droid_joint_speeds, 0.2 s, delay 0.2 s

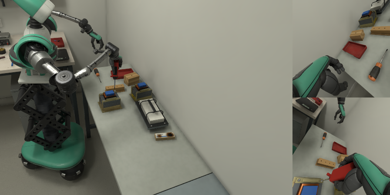R joints 72 60 -56 105 100 -74 -36, 477 -178 260, 7 -2 -100, 25 97 0, 36, tips 14 20 124, 21 70 125, 4 72 125, -12 72 121, -27 68 109. L joints 51 99 -55 130 77 -45 22, 411 319 192, 0 0 -100, -96 30 0, 30, tips 15 -24 124, 24 -69 125, 6 -69 125, -10 -41 66, -21 -39 60. Torso joints 294. Base. Camera 282 -1471 1005, 26 76 -59, 96 -26 8

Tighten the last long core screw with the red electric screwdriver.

[-0.02, 0.00, 0.00, 0.00, -0.01, 0.02, -0.01, 0.78, 0.000, 0.000, 0.000, 0.000, 0.000, 0.000, 0.000, 0.000, 0.000, 0.000, 0.000, 0.000, 0.000, 0.000, 0.000, 0.00, 0.00, 0.00, 0.00, 0.00, 0.00, 0.00, 0.69, 0.000, 0.000, 0.000, 0.000, 0.000, 0.000, 0.000, 0.000, 0.000, 0.000, 0.000, 0.000, 0.000, 0.000, 0.000, 0.000, 0.000, 0.000, 0.00]
